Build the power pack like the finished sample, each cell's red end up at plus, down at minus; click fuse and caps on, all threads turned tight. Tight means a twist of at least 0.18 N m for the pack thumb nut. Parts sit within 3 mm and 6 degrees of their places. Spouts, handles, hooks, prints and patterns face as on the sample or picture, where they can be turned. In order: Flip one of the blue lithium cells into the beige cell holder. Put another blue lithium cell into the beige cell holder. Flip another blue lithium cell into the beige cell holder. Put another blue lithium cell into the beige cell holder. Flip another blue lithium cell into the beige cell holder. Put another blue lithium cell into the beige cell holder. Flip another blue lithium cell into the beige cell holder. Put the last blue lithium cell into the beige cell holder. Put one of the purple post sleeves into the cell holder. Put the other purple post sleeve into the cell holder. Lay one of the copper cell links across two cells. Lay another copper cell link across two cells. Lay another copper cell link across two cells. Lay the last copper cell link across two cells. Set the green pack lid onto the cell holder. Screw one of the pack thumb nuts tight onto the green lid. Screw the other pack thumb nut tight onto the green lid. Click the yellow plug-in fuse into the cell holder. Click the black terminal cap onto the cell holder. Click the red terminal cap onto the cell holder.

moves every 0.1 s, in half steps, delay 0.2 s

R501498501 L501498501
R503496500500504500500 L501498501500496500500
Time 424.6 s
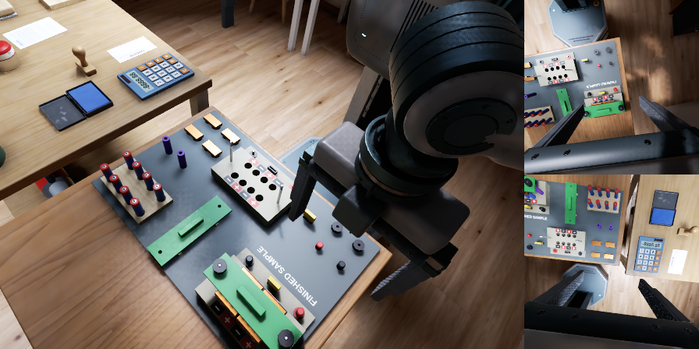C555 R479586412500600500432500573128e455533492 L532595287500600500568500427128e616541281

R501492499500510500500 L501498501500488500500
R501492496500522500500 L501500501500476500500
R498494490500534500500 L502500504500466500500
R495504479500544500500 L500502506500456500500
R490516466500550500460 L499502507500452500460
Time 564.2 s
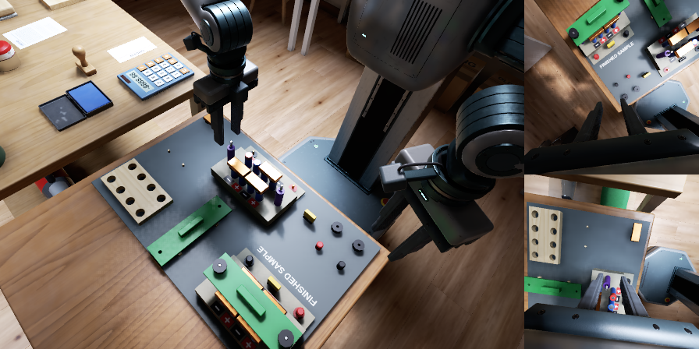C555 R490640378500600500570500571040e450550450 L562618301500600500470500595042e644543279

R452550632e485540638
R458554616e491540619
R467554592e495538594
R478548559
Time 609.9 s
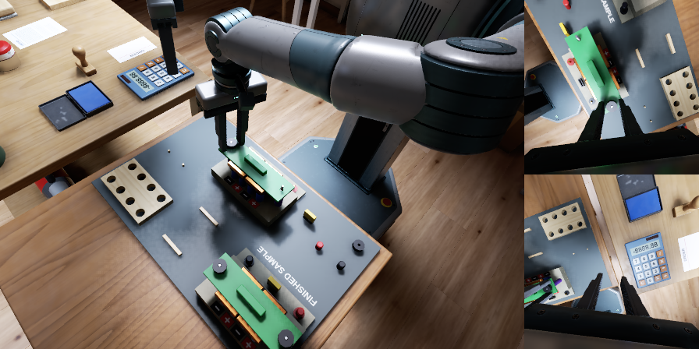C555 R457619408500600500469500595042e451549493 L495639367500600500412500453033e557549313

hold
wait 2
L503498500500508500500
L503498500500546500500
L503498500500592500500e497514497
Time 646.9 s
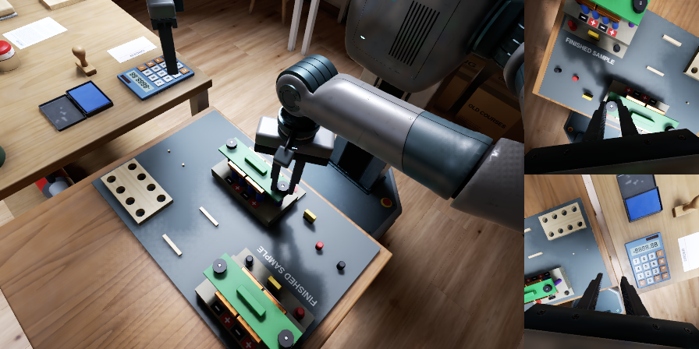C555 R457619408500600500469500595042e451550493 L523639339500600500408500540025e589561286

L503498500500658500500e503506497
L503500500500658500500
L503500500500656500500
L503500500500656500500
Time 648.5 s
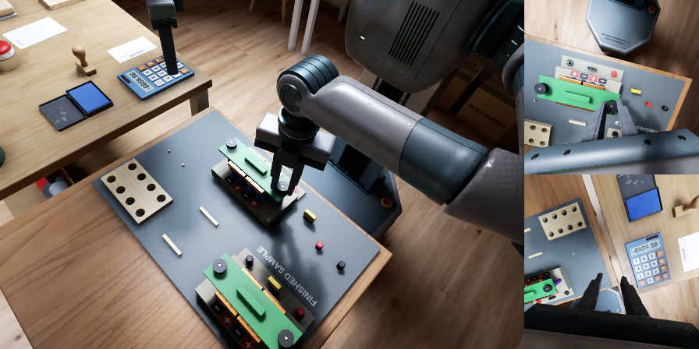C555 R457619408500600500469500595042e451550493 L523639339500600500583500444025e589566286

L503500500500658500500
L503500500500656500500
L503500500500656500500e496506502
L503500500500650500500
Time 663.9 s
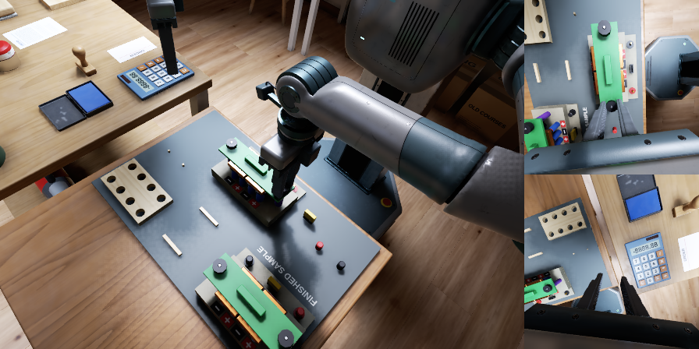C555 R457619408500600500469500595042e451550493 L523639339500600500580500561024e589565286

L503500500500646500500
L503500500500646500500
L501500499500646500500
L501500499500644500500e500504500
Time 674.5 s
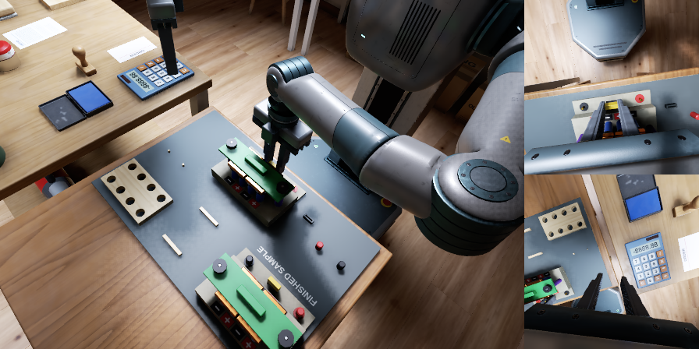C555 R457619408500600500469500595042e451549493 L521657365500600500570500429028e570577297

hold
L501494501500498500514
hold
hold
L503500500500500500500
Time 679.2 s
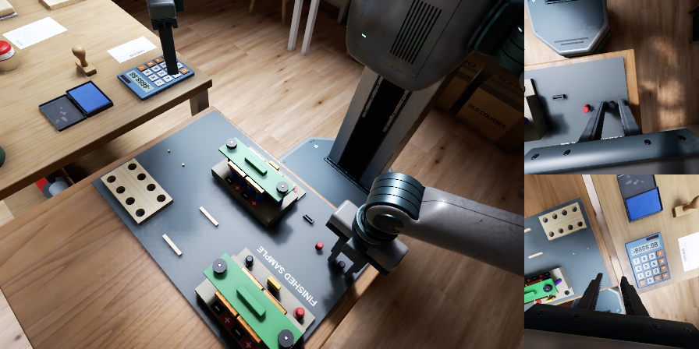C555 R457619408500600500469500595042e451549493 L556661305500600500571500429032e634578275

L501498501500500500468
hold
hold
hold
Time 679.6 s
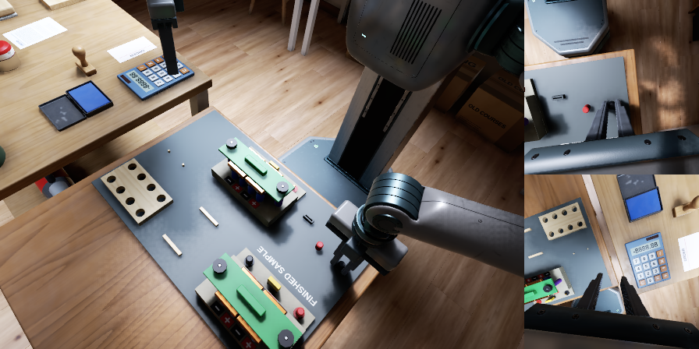C555 R457619408500600500469500595042e451549493 L556661305500600500571500429014e634578275

L501488501
L501468501
L499440504
L495412509e494454497
Re500502497 L484398526e479446499
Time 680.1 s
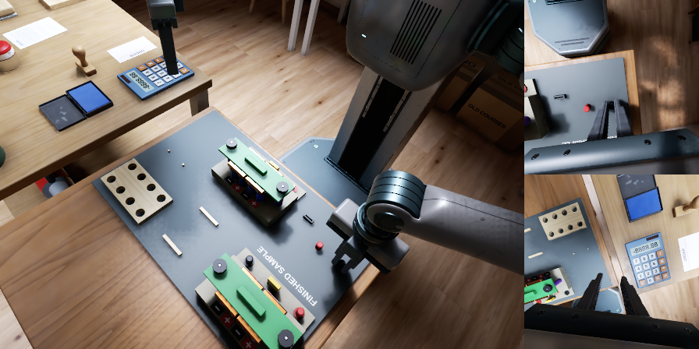C555 R457619408500600500469500595042e451549493 L556658306500600500571500429014e634576275

L471398547e452446502
L455414573e421454506
L440432595e394462512
L430452609e375472518
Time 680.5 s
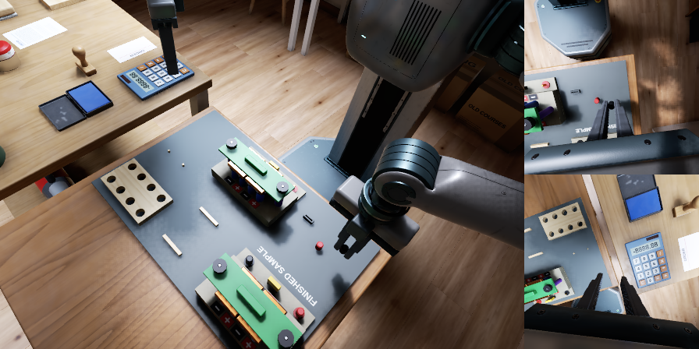C555 R457619408500600500469500595042e451549493 L552643311500600500571500429014e629568275

L426468619e367480524
L422478624e357484534
L422486626e360486540
L420492625
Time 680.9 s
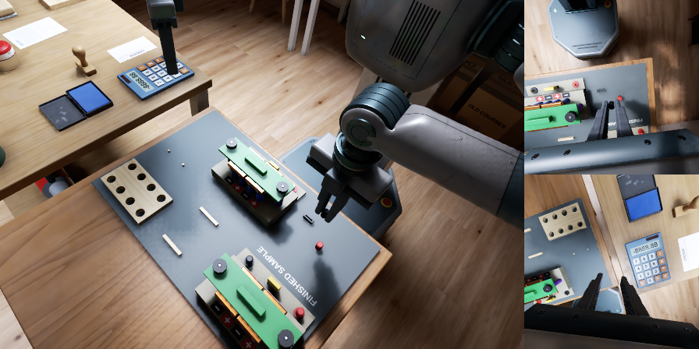C555 R457619408500600500469500595042e451549493 L540637328501600500571499429014e609564279

L420496625
L420500625
L422504626
L422510626
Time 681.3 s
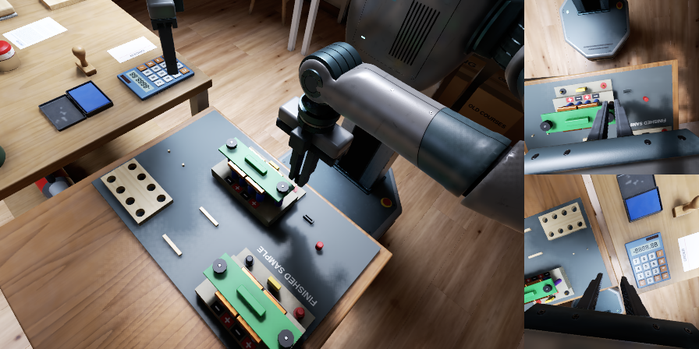C555 R457619408500600500469500595042e451549493 L528636347501600500571499429014e587563287

L422518624
L427528615
L435542603e404524581
L450558581e426534565
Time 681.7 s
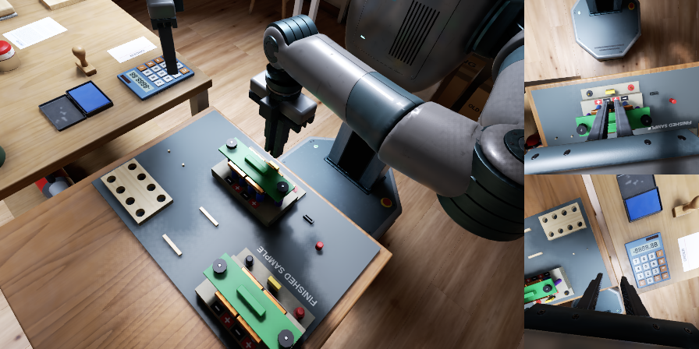C555 R457619408500600500469500595042e451549493 L515638366501600500571499429014e567565300

L468570555500500503500e452546543
L483566530e473546524
L493554513
L499536504
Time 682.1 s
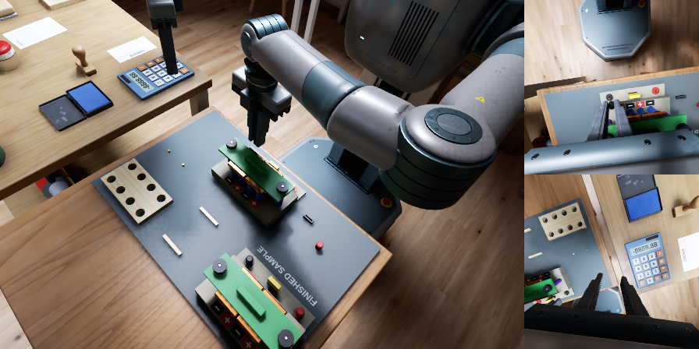C555 R457619408500600500469500595042e451549492 L509648377501600500571499429014e557570308

L501518501
L503510500
hold
hold
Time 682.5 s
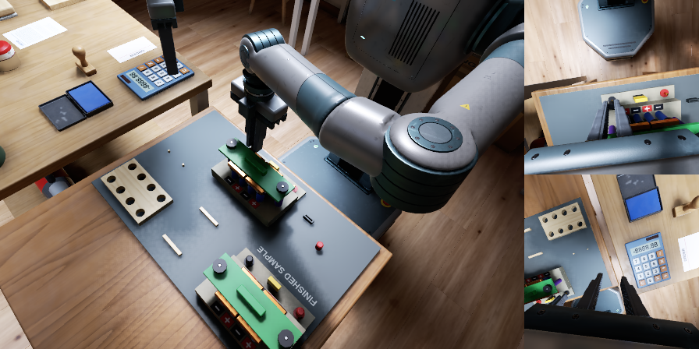C555 R457619408500600500469500595042e451549493 L508653377500600500571500429014e557573309

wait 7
L504504498
L503512497
L504518498
L503520500
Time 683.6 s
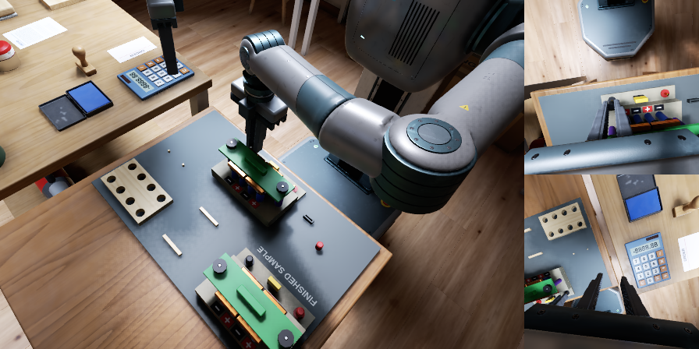C555 R457619408500600500469500595042e451549493 L508653377500600500571500429014e557574309

L503514500
hold
hold
hold
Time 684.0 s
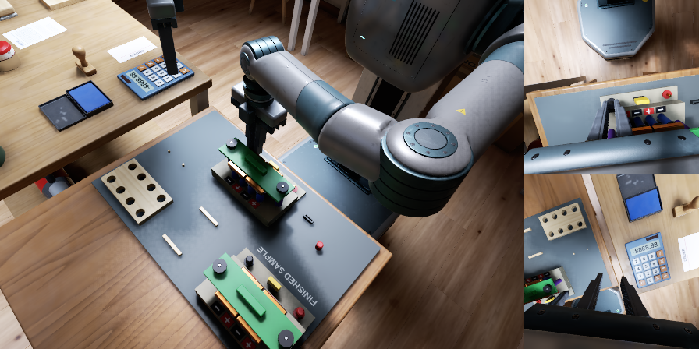C555 R457619408500600500469500595042e451549493 L508656377500600500571500429014e557576309

hold
L503504500
L503510500
L503518500
L503522500
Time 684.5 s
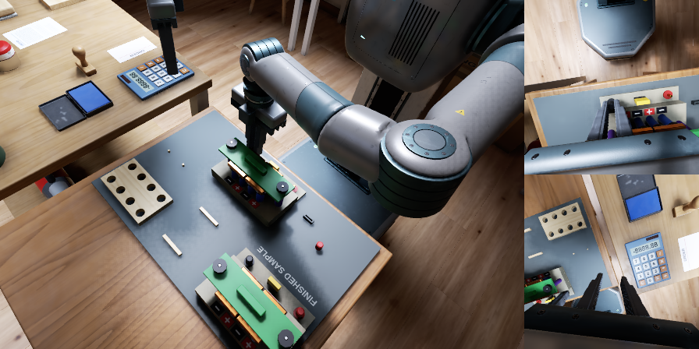C555 R457619408500600500469500595042e451549493 L508657377500600500571500429014e557576309

L503520500
L503522500
hold
L503522500
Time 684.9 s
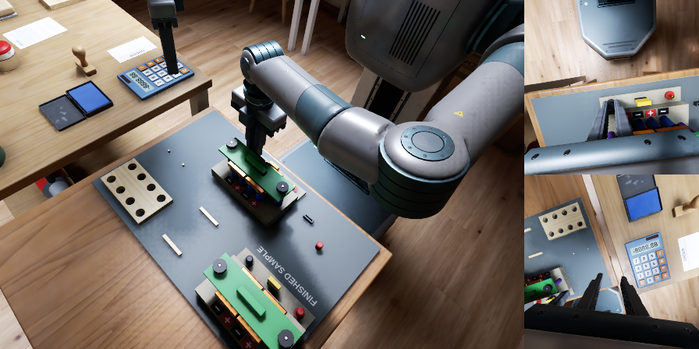C555 R457618408500600500469500595042e451549492 L508658377499600500571500429014e557577309

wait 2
L503514500
L503506500
L503500500
L503494500
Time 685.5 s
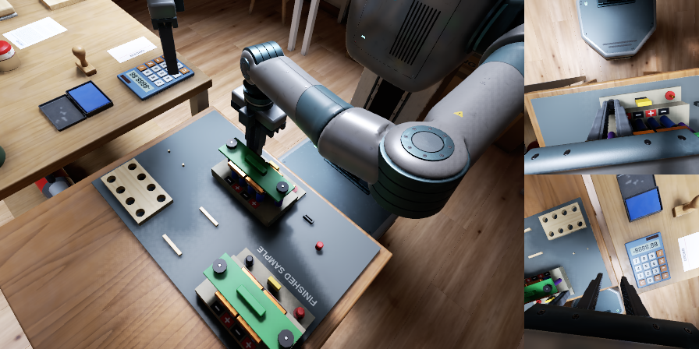C555 R457619408500600500469500595042e451549492 L508658377500600500571500429014e557577309

hold
hold
hold
L503494500500500500516
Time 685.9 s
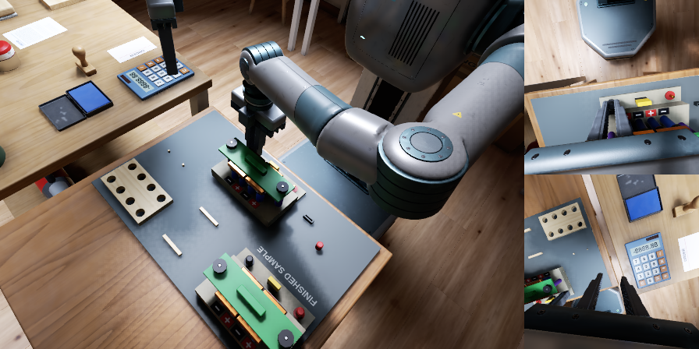C555 R457619408501600500469500595042e451549493 L508658377500600500571500429014e557577309

hold
hold
hold
L503496500
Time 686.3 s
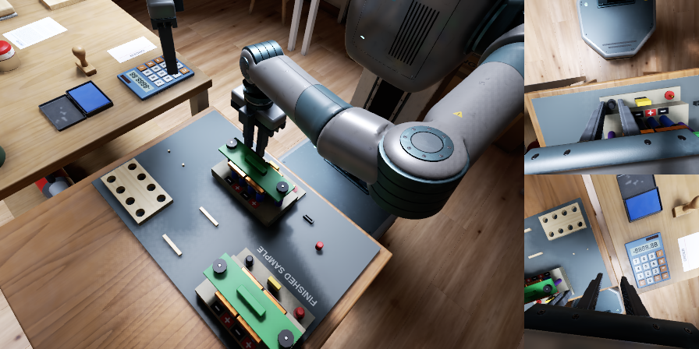C555 R457619408500600500469500595042e451549493 L508658377500600500571500429030e557577309

L503478500
L504456498
L508426491
L513406480500500500503
L526402456
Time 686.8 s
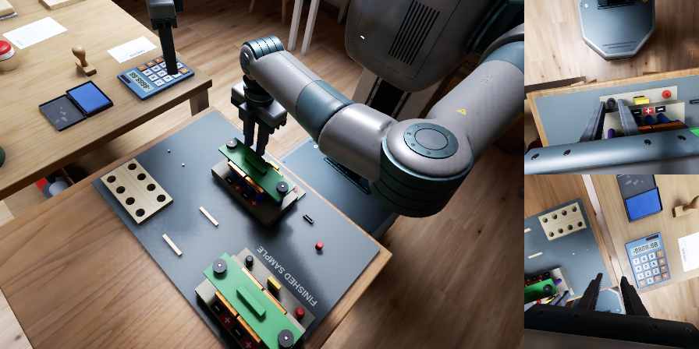C555 R457619408500600500469500595042e451549493 L509653377500600500571500429030e557574308

L542410433
L557428408
L568444391
L574462381e615478419
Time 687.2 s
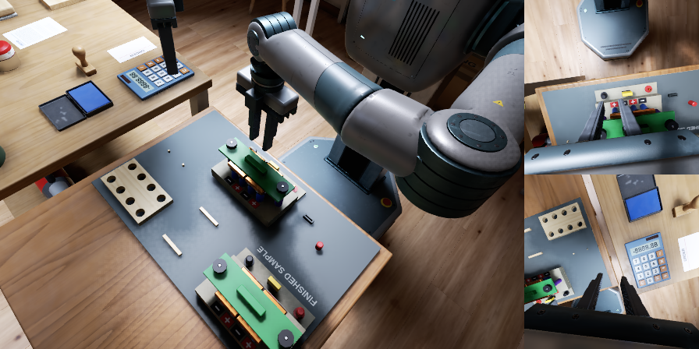C555 R457619408501600500469500595042e451549493 L513639368500600500571500429033e565565301

L578472376e623484423
L580480375e630488427
L580488375
L578496374
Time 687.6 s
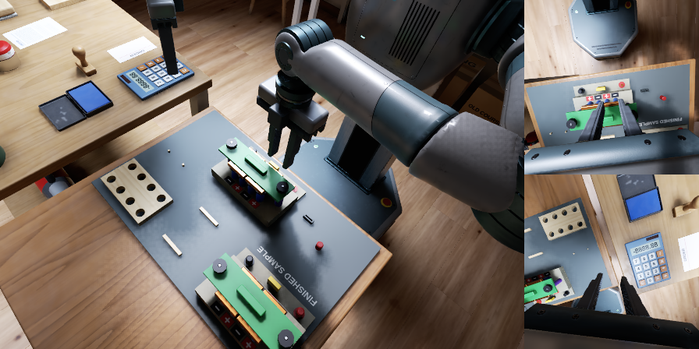C555 R457619408500600500469500595042e451549493 L524634350500600500571500429033e584562289

L578506374
L575520376
L570536385
L560558405e595534476
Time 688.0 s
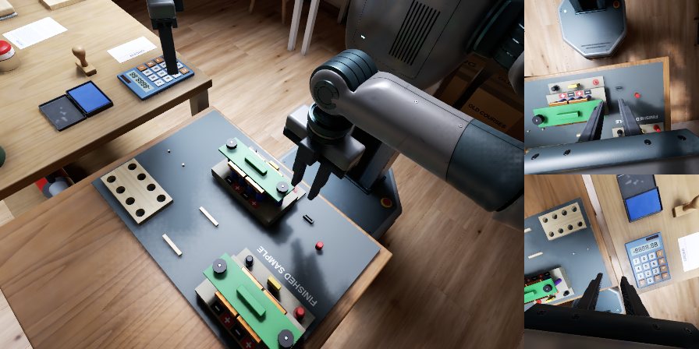C555 R457619408500600500469500595042e451549493 L536634330500600500571500429033e605563280

L547578429
L529588456
L516588477
L507570490
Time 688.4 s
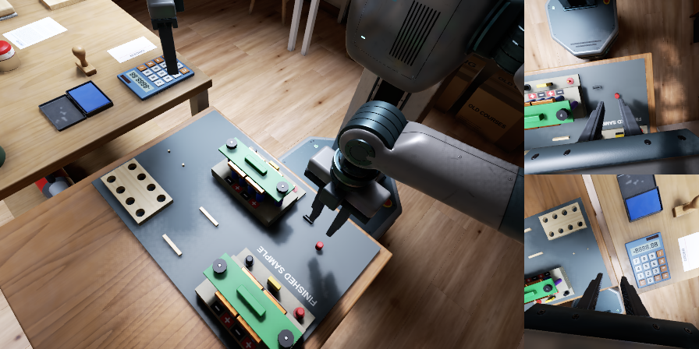C555 R457619408500600500469500595042e451549493 L544644317500600500571500429033e618569277

L504550496
L503528500
L501514501
hold
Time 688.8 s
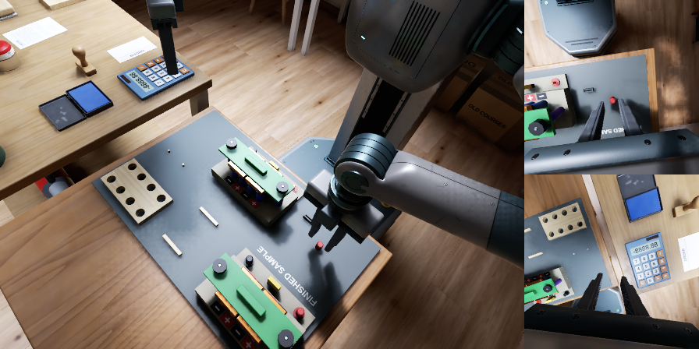C555 R457619408500600500469500595042e451549493 L545654316500600500571500429033e619575276

L501502501
hold
hold
hold
L506506500
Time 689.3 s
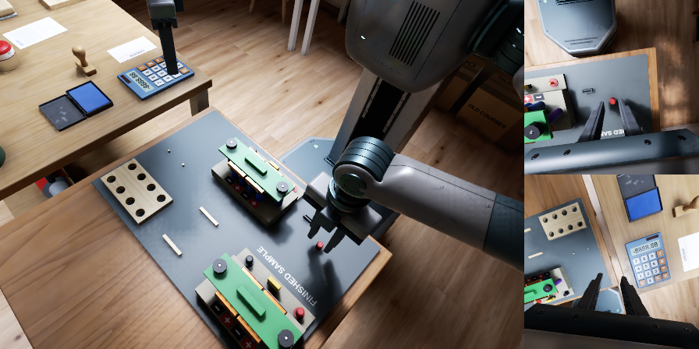C555 R457619408500600500469500595042e451549493 L545655316500600500571500429033e619575277

L508514500
L508524500
L506528500
L503526500
L501520501
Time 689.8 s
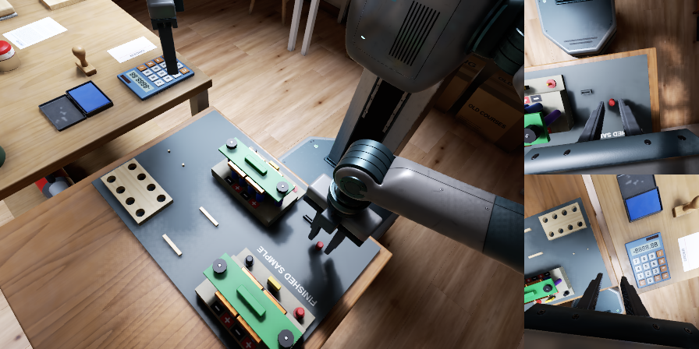C555 R457619408500600500469500595042e451549493 L545657316500600500571500429033e619577276

L501512501
L501506501
hold
hold
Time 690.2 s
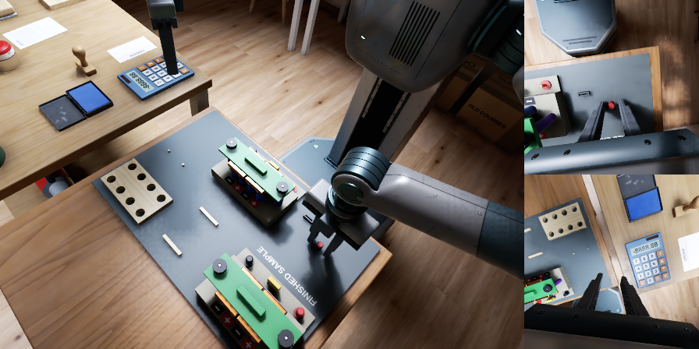C555 R457619408500600500469500595042e451549493 L545661316500600500571500429033e619579277

L501500501500500500467
hold
hold
hold
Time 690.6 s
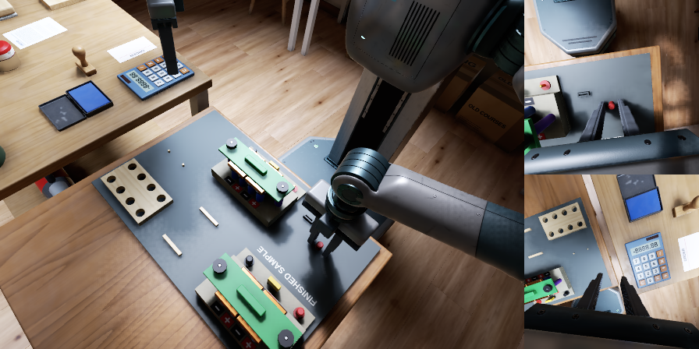C555 R457619408500600500469500595042e451549493 L545661316500600500571500429014e619579277

L501488501
L502472504e497482500
L495454520e486470501
L488446543
L476444573
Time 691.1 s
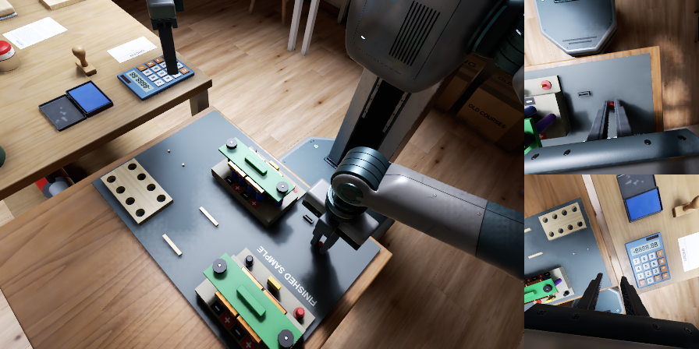C555 R457619408500600500469500595042e451549493 L545659316500600500571500429014e619577277

L467446598
L463450618
L460456629
L461466625
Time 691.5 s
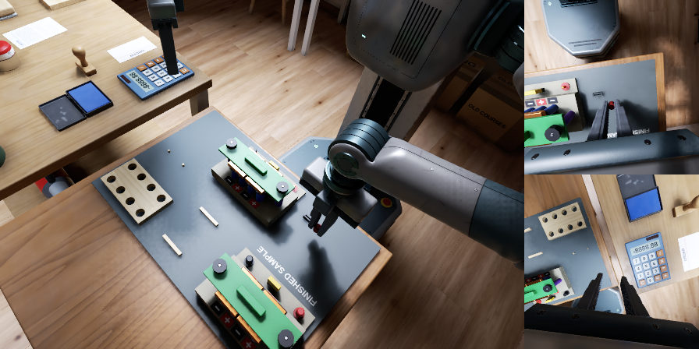C555 R457619408500600500469500595042e451549493 L542651327500600500571500429014e608573279

L465480615
L471502593e414500535
Re498498496 L482526567e439516528
L490538540
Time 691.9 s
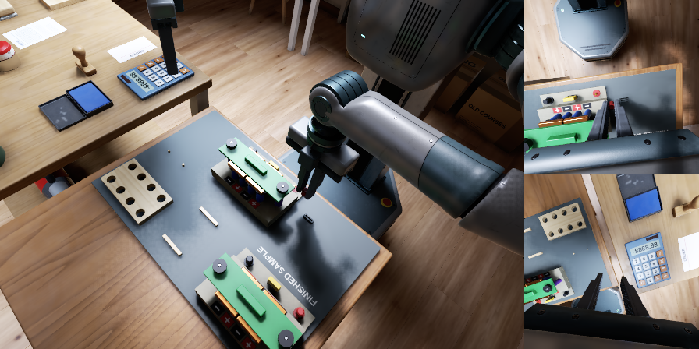C555 R457619408500600500469500595042e451549493 L535646346500600500571499429014e591571285

L498536520
L499526507
L501516501
hold
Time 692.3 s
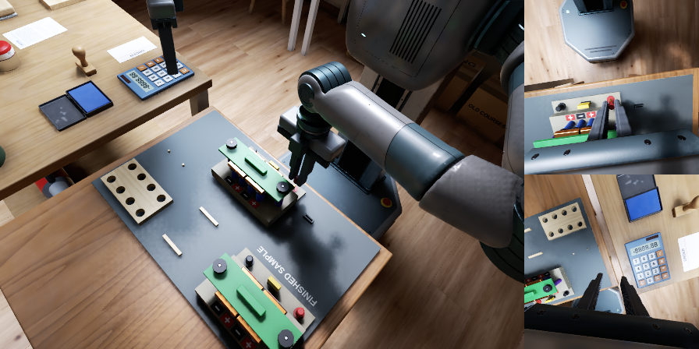C555 R457619408500600500469500595042e451548493 L533651352500600500571500429014e586574287

hold
hold
L503500500
hold
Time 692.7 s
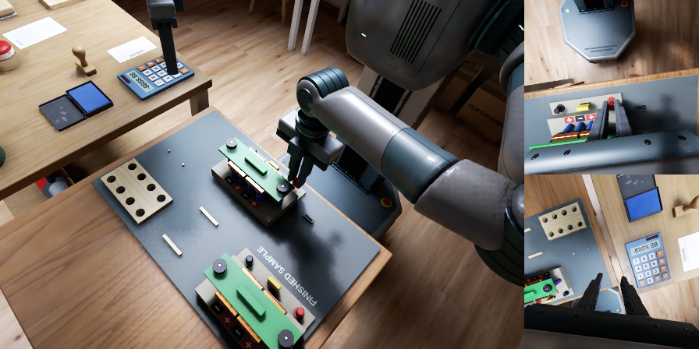C555 R457619408500600500469500595042e451548493 L533653352500600500571500429014e586575287

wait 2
L500506500
L500512500
L500518500
L503518500
L503514500
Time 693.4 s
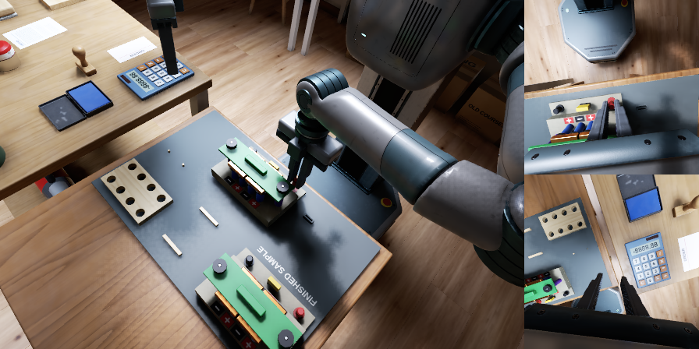C555 R457619408500600500469500595042e451548493 L533654352500600500571500429014e586576287

hold
hold
hold
hold
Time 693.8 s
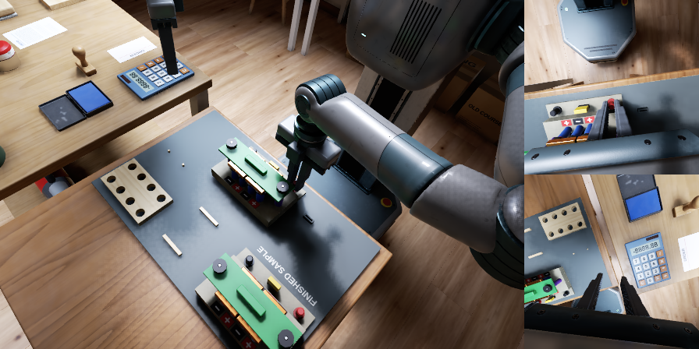C555 R457619408500600500469500595042e451548493 L533656352500600500571500429014e586578287

L501504501
L501512501
L501518501
L503522500
L503520500
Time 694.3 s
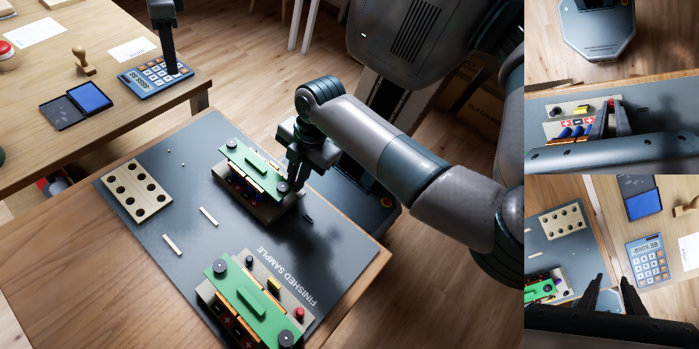C555 R457619408500600500469500595042e451548493 L533657352500600500571500429014e586579287

L503522500
L503524500
hold
hold
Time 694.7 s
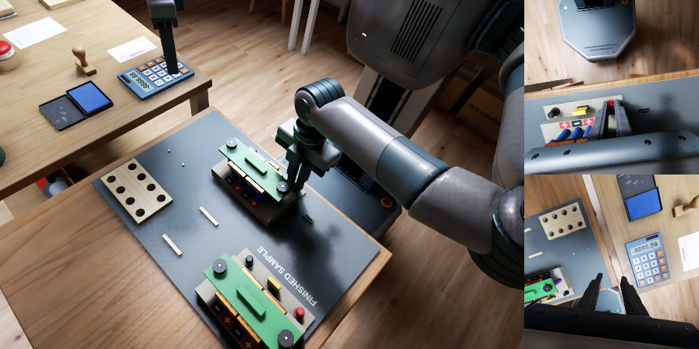C555 R457619408500600500469500595042e451548492 L533658352500600500571500429014e586579287

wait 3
L503512500
L503506500
L503500500
L503496500
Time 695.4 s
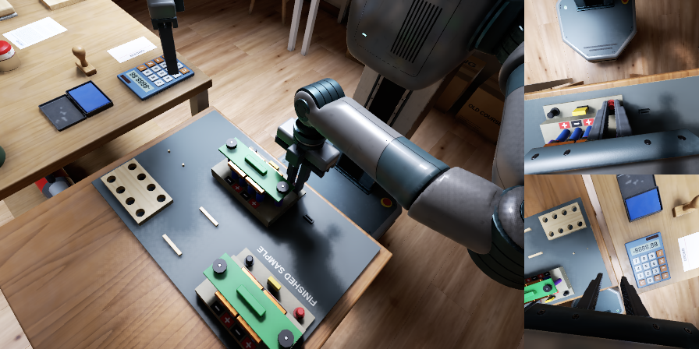C555 R457619408500600500469500595042e451548492 L533658352500600500571500429014e586579287

L503494500
hold
hold
hold
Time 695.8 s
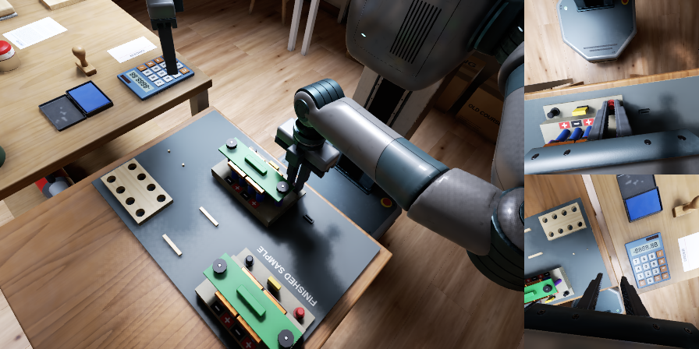C555 R457619408500600500469500595042e451548493 L533658352500600500571500429014e586579287

L501494501499500501516
hold
hold
L503500500
L506490497
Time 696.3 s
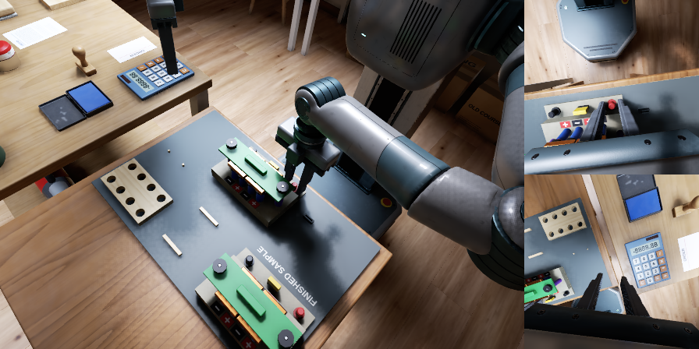C555 R457619408500600500469500595042e451548493 L533658353500600500571500429030e586579287

L510470495
L521442489501500501515
L539414481
L553394472
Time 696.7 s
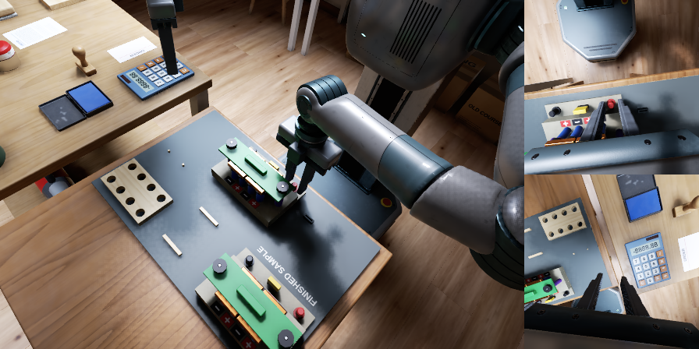C555 R457619408500600500469500595042e451548493 L534654352500600500571500429035e587577287

L564380466e572416471
L565382465
L561394469
L550416475
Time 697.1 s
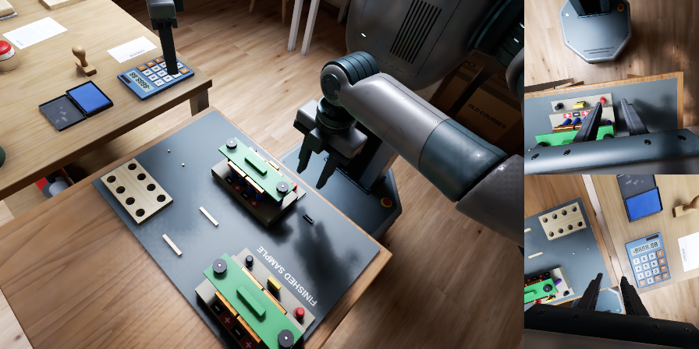C555 R457619408500600500469500595042e451549493 L542638347499600500571501429045e597565282

L536440481
L524462489500500497500
L514480494
hold
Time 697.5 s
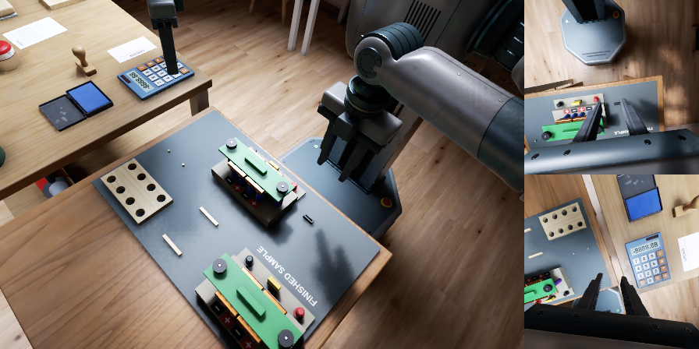C555 R457619408500600500469500595042e451549493 L548627344499600500571501429045e605558280

hold
hold
hold
hold
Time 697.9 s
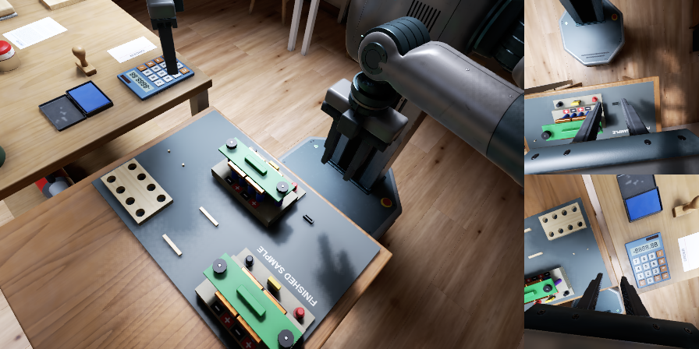C555 R457619408500600500469500595042e451549493 L549625343500600500571500429045e606557280

hold
hold
hold
hold
